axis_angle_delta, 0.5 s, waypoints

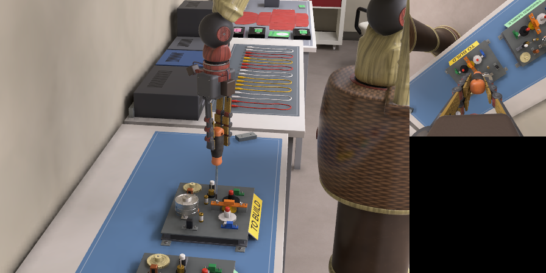R 403 380 243, -1 0 -100, 37 93 0, 31. Base. Camera -23 1661 847, 31 -86 -41, -94 -34 0

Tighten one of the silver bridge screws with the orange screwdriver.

position: 0.3 -2.3 -0.9; rotation: 0.00 0.00 1.00 43.1; gripper: 2.0
